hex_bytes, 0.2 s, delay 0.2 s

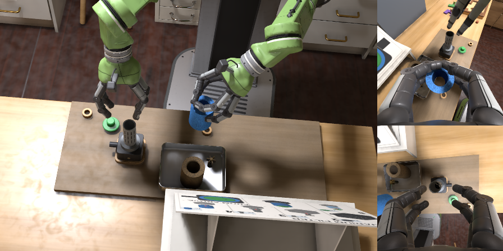R -80 1030 663, 5 95 -31, -99 8 8, 50, tips 19 -34 146, 18 32 146, -18 33 146, -18 -33 146. L 103 1022 677, -68 67 -30, -40 0 92, 0, tips 19 7 141, 18 -3 139, -18 -33 146, -18 33 146. Camera 2021, 6 85 52, 100 -7 0

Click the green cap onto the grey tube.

7938418058849656D5A1F8007D081080084181980084B8168007B5816893823854800800800FFF800800800800800800800800800800800800
